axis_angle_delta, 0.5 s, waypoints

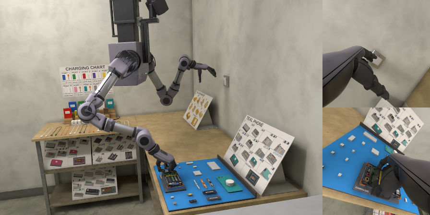R 268 -386 47, 0 2 -100, 98 18 0, 6, tips 15 30 108, 22 59 110, 5 43 68, -12 41 60, -27 38 55. L 480 345 444, 35 24 -91, -93 1 -35, 96, tips 15 12 123, 26 -105 124, 5 -106 125, -16 -106 122, -40 -102 103. Base. Camera 474 -1578 665, -18 96 -22, 98 17 -5

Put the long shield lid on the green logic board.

right position: 0.1 0.0 -0.7; gripper: 0.0; thumb: 0.1 0.3 -0.1; index: 0.0 -0.4 -0.2; middle: 0.0 0.0 0.1; ring: 0.0 0.0 0.0; little: 0.0 0.0 0.0
left position: 0.0 0.0 0.0; thumb: 0.0 0.0 0.0; index: 0.0 0.0 0.0; middle: 0.0 0.0 0.0
base: 0.0 0.0 0.0
